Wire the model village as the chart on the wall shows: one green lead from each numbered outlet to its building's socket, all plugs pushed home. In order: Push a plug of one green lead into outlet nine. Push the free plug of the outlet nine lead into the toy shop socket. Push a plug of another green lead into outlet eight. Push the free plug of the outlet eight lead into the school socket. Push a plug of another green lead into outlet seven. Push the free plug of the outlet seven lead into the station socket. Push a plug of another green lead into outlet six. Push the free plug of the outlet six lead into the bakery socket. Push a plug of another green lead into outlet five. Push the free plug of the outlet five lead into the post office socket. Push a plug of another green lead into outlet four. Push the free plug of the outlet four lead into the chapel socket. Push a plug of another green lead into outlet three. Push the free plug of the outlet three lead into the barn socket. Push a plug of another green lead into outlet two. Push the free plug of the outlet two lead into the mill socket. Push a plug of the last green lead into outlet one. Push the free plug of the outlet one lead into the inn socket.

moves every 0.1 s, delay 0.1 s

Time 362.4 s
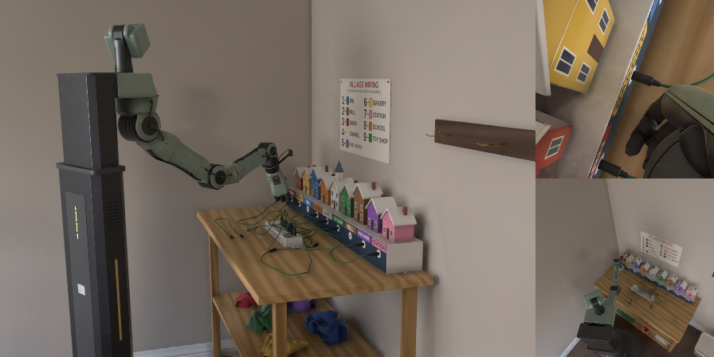C510 R517632923519559578520576438020t521529629i523585630m508552585r487549576e440598836

R491473471498495496500t497488508i498508505r500499504
R492476464497493494500t496489513i498506508r500500502
R494479457496491492500t497493509m500501501
R495483449495489490500t498499502i499503505
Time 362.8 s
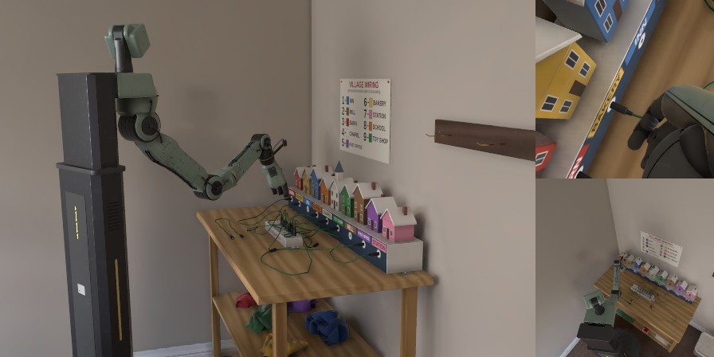C510 R513621908517561578533571438038t518516641i520593637m508552589r487548579e437608829

R494487443493488489500
R494492440491487488500
R494495439490487487500t503500499
R493498439489488487500
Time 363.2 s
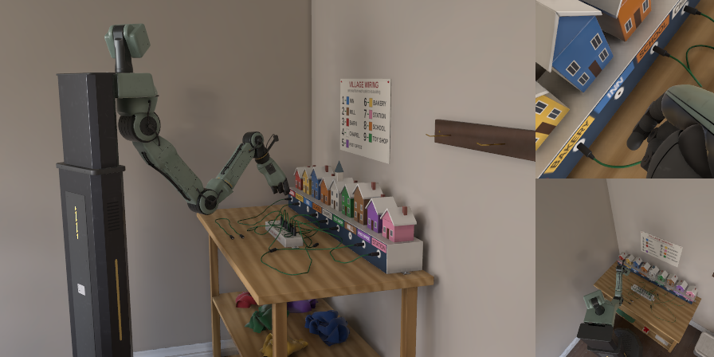C510 R510616882514567573557554439038t517517639i520595640m508553589r487549579e432620815

R493500440488489488500
R493500440486489489500
R492500440486489489500
R492500440486491490500
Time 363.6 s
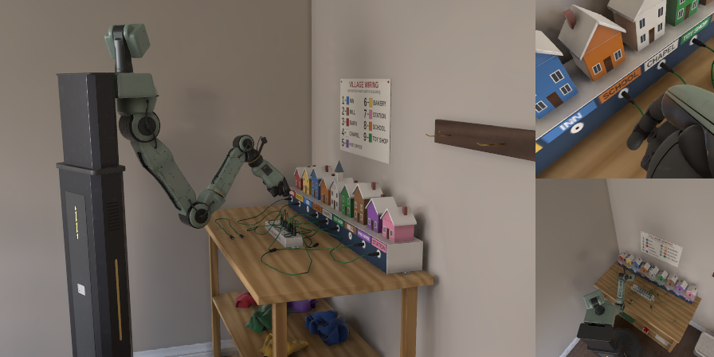C510 R506616855515578561575531442038t520517639i520595640m508553589r487549579e425629803

R493501439485492491500
R493502439486492492500
R493503440486493493500
R493504444488495495500
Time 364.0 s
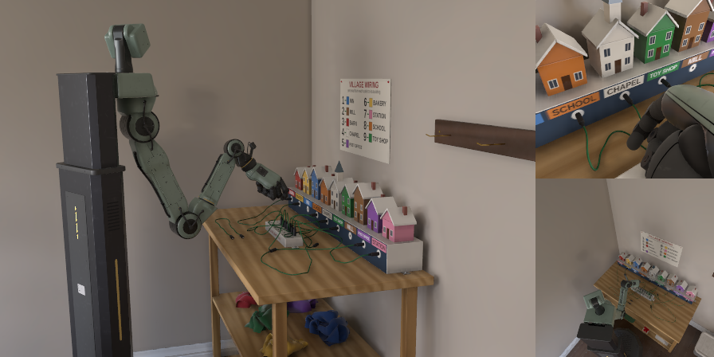C510 R502617828519587546585509447038t520517639i520595640m508553589r487549579e417635791

R493506450490497496500
R495505464493498497500
R498503480496499499500
R499501492
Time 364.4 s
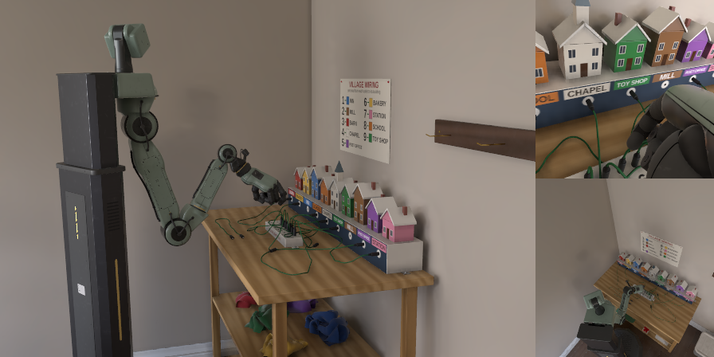C510 R500619812521590538587500450038t520517639i520595640m508553589r487549579e411637784

R500501498
hold
R500500500
hold
R500499498
